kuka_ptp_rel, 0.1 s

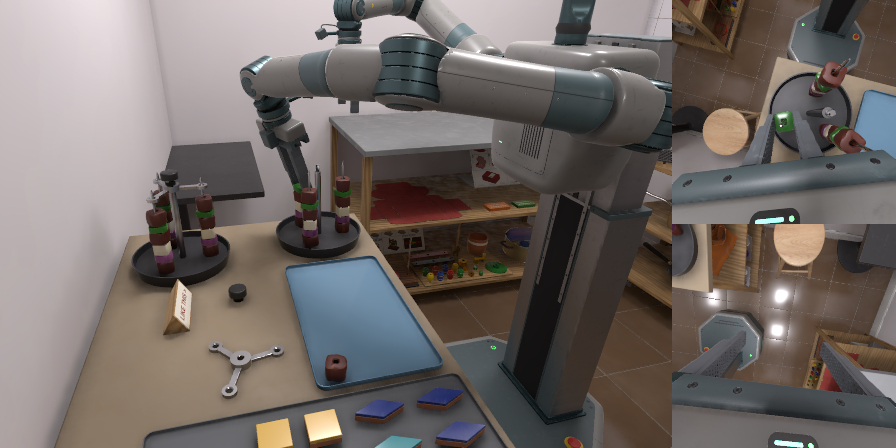R joints -6 114 17 124 -64 85 -142, 408 -444 237, 0 0 -100, 0 -100 0, 128. L joints 101 -2 -106 60 -53 84 -99, 611 -120 123, -30 -13 -94, -40 92 0, 30. Torso joints 678. Base. Camera 775 837 496, -23 -87 -44, -97 25 1

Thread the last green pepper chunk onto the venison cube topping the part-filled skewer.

R: PTP_REL {A1 0.07, A2 -0.01, A3 -0.01, A4 0.06, A5 0.01, A6 0.03, A7 0.05}
L: PTP_REL {A1 0.30, A2 0.20, A3 0.06, A4 0.58, A5 -0.15, A6 -0.26, A7 0.30}
L: GRIP(40.5)
